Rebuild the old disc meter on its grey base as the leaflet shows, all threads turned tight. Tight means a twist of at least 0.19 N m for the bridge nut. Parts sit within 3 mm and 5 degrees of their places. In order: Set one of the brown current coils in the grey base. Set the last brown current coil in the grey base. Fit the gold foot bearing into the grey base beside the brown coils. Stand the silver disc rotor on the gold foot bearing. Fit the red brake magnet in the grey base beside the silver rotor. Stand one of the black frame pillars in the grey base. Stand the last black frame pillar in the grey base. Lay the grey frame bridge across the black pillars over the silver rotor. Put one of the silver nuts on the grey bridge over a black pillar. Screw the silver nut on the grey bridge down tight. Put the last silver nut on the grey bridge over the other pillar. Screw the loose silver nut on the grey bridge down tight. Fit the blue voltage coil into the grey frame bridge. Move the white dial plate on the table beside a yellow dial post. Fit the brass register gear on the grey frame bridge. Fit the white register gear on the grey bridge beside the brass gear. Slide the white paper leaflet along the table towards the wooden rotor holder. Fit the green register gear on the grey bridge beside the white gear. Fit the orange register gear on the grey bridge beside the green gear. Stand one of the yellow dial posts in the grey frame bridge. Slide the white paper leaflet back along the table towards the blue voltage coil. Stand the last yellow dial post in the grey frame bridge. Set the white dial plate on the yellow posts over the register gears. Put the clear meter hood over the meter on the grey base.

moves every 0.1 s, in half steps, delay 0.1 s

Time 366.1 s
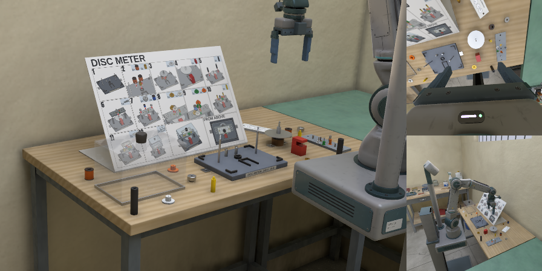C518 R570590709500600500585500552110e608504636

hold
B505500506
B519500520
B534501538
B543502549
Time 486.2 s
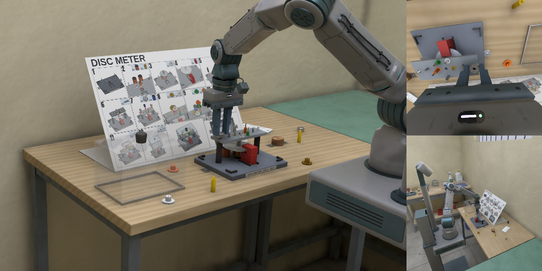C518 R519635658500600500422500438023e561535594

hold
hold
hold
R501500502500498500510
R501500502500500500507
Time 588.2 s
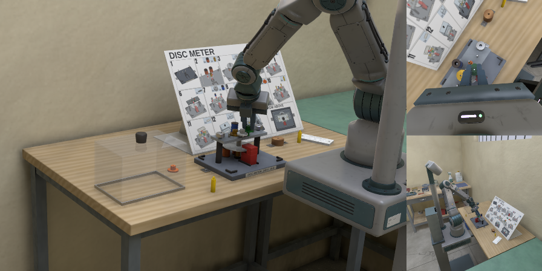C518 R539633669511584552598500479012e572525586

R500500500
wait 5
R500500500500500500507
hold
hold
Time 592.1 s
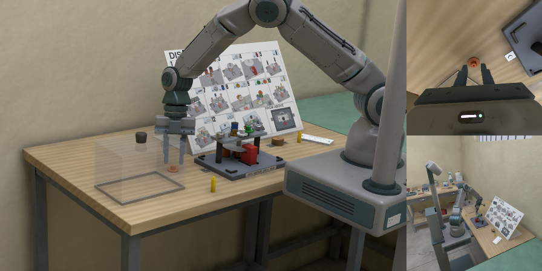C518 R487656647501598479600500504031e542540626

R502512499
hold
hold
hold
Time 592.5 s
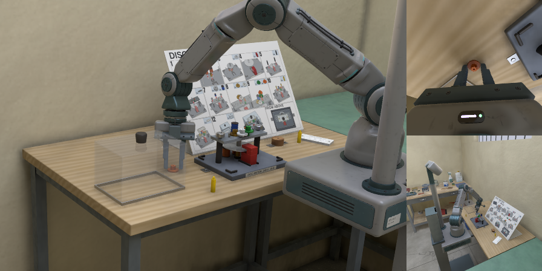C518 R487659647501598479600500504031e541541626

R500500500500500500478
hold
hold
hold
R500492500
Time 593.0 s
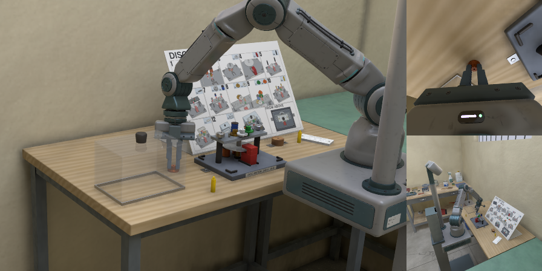C518 R487659647501598479600500504012e541541626

R500480500
R501460502500498500500
R504438505500496500500
R516422513498492501500
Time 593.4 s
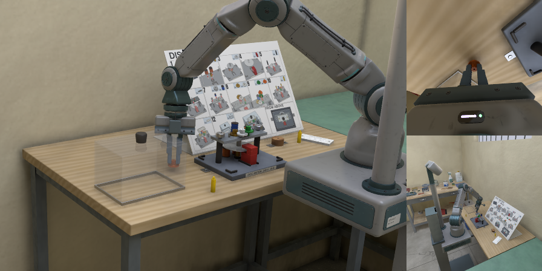C518 R487651647501598480600500505012e544537626

R530414524497484500500e542452504
R548420536497478500500
R565430537499476498500
R579442541499476498500
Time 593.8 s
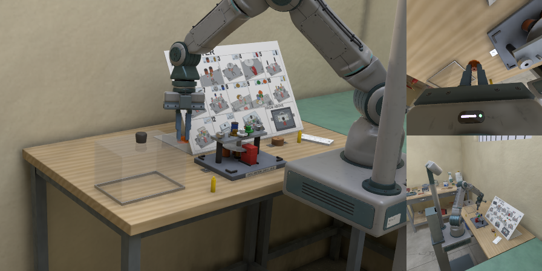C518 R496635654503598479598501519012e554527628

R589452541499474498500
R591460541499474498500
R593464540502474499500
R594466541502474499500
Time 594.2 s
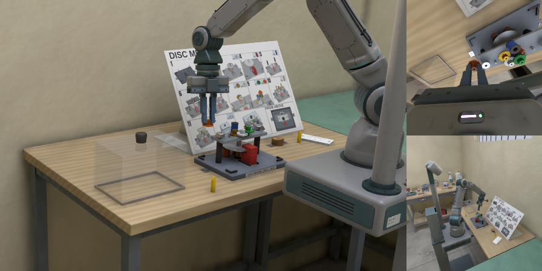C518 R515626662508598479593500536012e567517632

R593468542502474499500
R586476543502476499500
R575488539503482500500
R557506531503488500500e521490506
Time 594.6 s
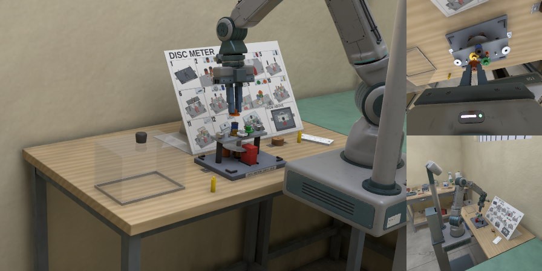C518 R532621671510598482586500551012e579511635

R538524520500494500500e498500504
R520532509
R508530504500498500500
R501520502
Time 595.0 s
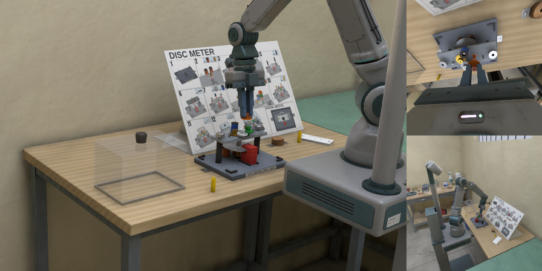C518 R538626673511598482584500554012e577511636

hold
R500502500
hold
hold
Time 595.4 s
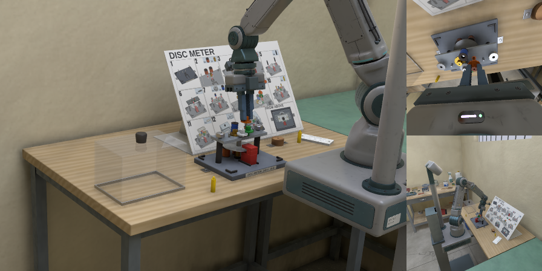C518 R538628673511598483584500554012e577512636

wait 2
R502504499
R502508499
R500510500
R500510500
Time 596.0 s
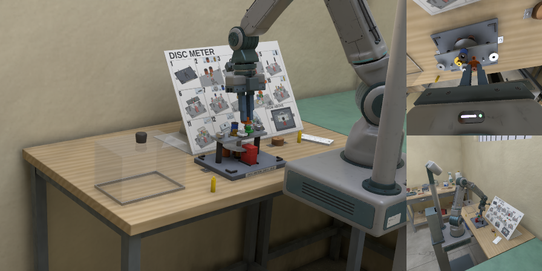C518 R538629673511598483584500554012e576512636

R500510500
R500510500
R500510500
R500510500
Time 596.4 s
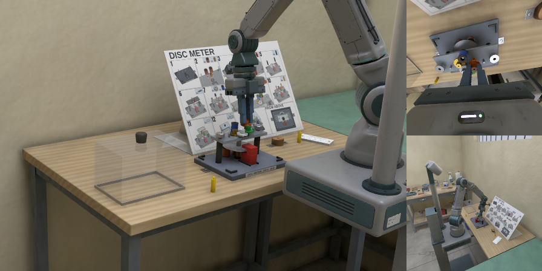C518 R538631673511598483584500554012e574513637

R500508500
hold
hold
hold
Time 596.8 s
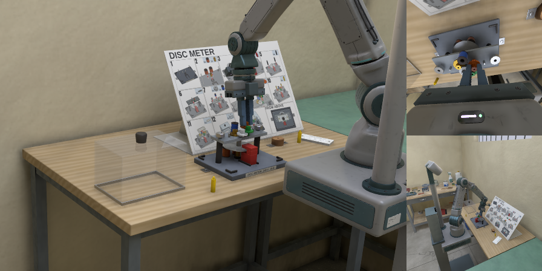C518 R538632673511598483584500554012e574513637

R500500500500500500510
R500500500500500500507
hold
hold
R501498502
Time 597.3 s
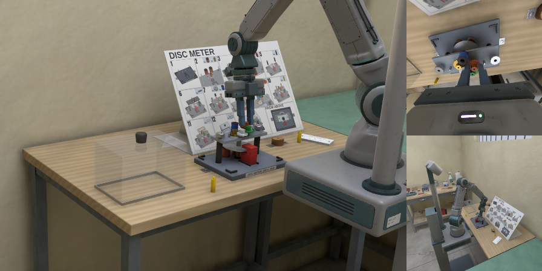C518 R538632673511598482584500554019e574513637

R501486502502500499500
R499472498
R497460490
R493456480500498500500
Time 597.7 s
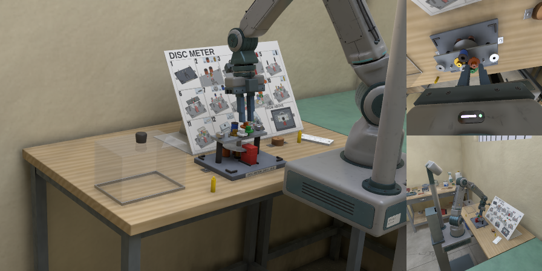C518 R537627673511598483584500554019e577511636

R484464459501494502500
R475480435504490502500
R468496415507486505500
R463506406508484506500
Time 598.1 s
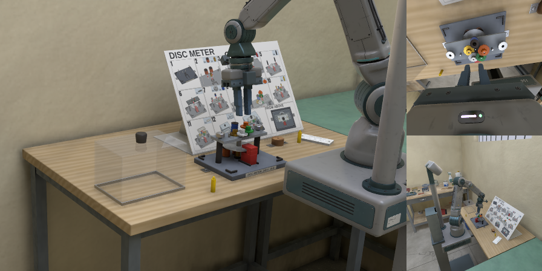C518 R533622661511599487580499559019e583508631

R462512401508482506500
R461516400507482505511
R461520400505480506500
R461522403506482508500e485508457
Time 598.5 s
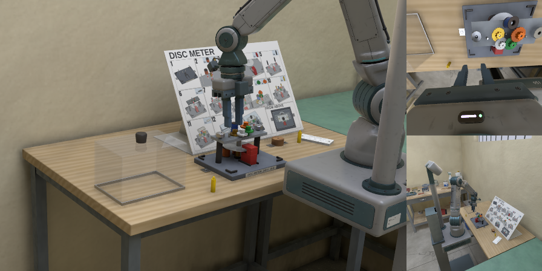C518 R525625640508599493572499569030e583509624

R462526404506482508500e482512453
R463532406506482508500
R468546418506482508500
R473556434504484507500
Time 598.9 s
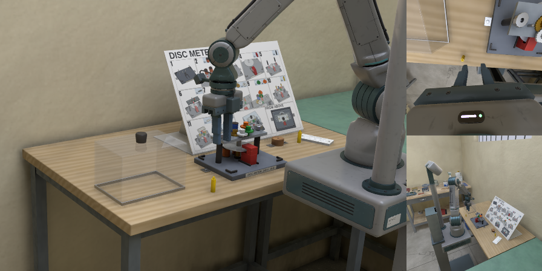C518 R517632621503600499563499578030e578512614

R483564454502488506500
R491566476501494504500
R498552491
R499534498
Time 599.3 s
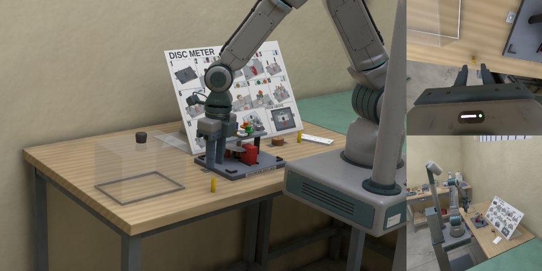C518 R515645614500600500558499581030e569518610

R501514502
R501504502
hold
hold
R499510498
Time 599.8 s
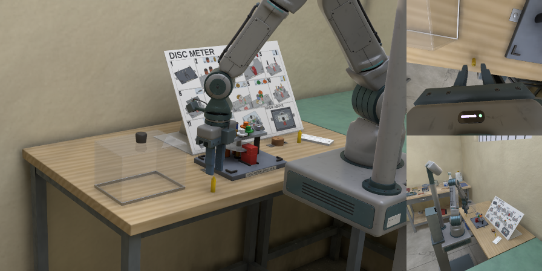C518 R515647615500600500558500581030e568518610

R500520497
R500530497
R502534499
R501530502
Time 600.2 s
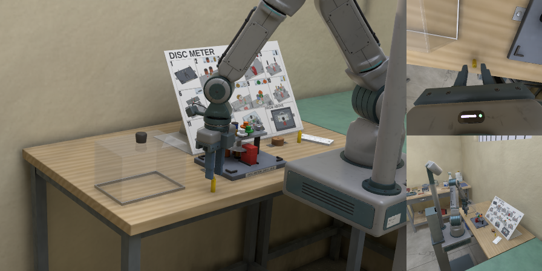C518 R515651614500600500558500581030e564521609

R501522502
R500510500
hold
R500500500
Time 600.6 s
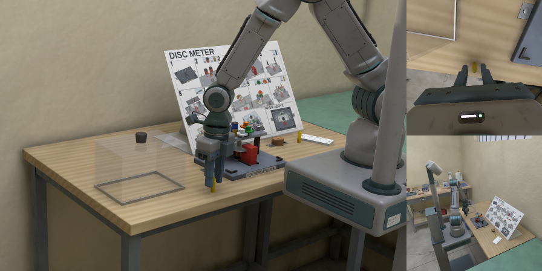C518 R515655614500600500558500581030e562523609

hold
R500500500500498500478
hold
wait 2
R501498502
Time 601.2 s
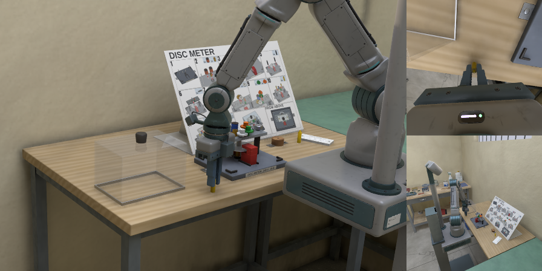C518 R515655614500600500557500582011e562523609

R501486502
R501470502
R501448504
R502432512
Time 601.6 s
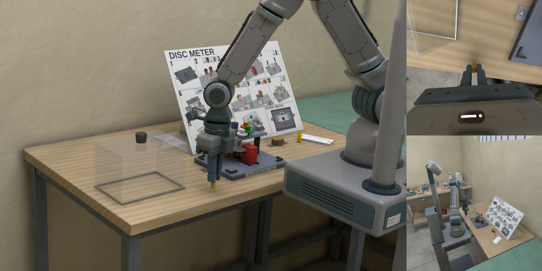C518 R515650614500600500557500582011e566520610

R507422530
R510422549
R515432571
R518444584
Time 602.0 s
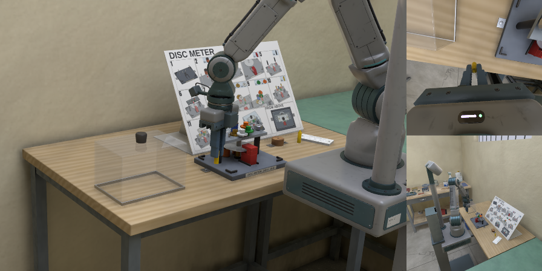C518 R517634624500600500557500582011e577512616

R521456594
R521462597e527484532
R521466600
R521470597
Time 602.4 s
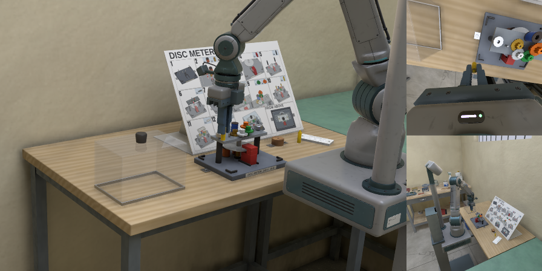C518 R521626643500600500557500582011e583508624

R520478590
R517490577
R512508555
R508524535
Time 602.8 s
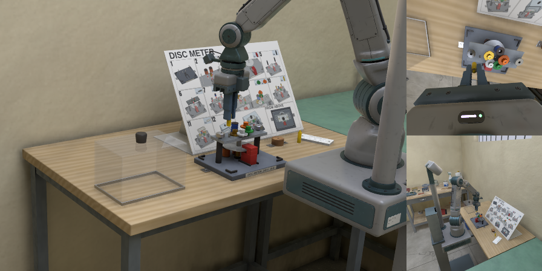C518 R525624659500600500557500582011e584508629

R504528517
R502524506
R500514500
hold
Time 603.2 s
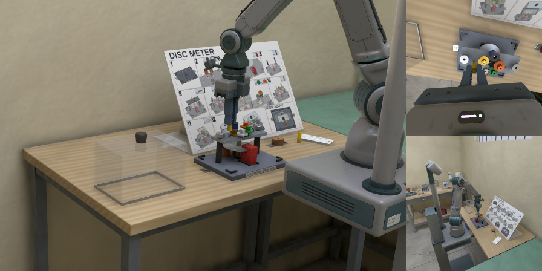C518 R525628662500600500557500582011e581509630

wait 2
R500500500
R500504500
R500506500
R500508500
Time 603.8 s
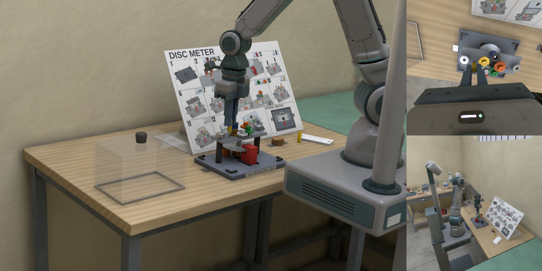C518 R525629662500600500557500582011e580510630

R500510500
R500510500
R500510500
R500510500
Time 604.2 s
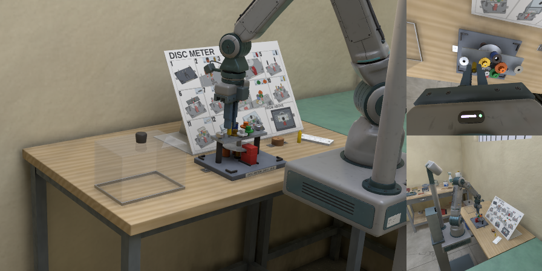C518 R525631662500600500557500582011e578510630

R500510500
R500510500
R500508500
hold
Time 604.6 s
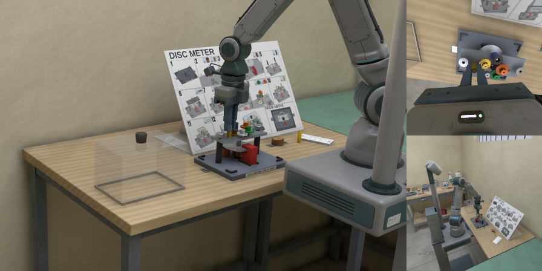C518 R525633662500600500557500582011e577511630

hold
R500502500
R500500500500498500507
hold
R500498500
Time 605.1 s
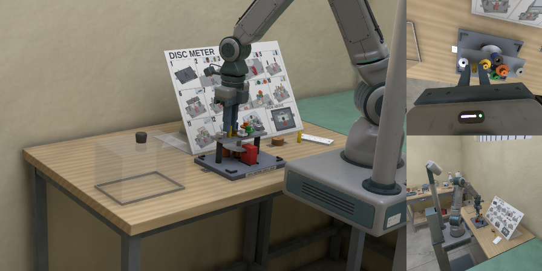C518 R525633662500600500557500582018e577511630

R502486499
R500470500
R501444502
R502424506
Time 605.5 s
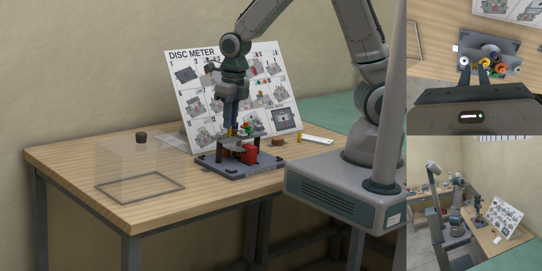C518 R525627662500600500557500582018e582509630

R510412518501502502500
R517412533501504502500
R528422555503504503500
R537440573503504503500
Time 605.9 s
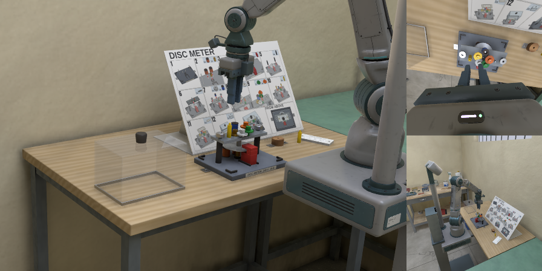C518 R528610668498600501558500581018e595504631

R546460587504506505500
R550474594504506505500
R552486597504506505500
R552494597504506505500
